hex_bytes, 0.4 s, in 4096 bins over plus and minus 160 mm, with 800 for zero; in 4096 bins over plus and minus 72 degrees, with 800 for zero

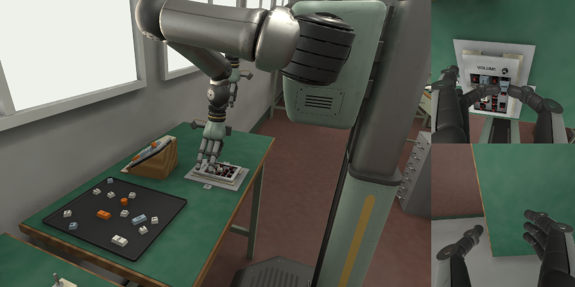R 76 307 1149, 1 100 0, -38 0 -92, 72, tips 0 -45 145, 23 44 147, 0 44 147, -23 44 147. L 6 437 820, -4 100 -9, 39 9 92, 9, tips 0 16 130, 23 -82 144, 0 -11 131, -23 -82 144. Base. Camera 479, 1 41 91, 100 -3 0

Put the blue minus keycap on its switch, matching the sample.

8008008008008008006E78008008008008008008008008008008008007FA810869800800800EE580084881E80080080080079D8288007F4800800800800
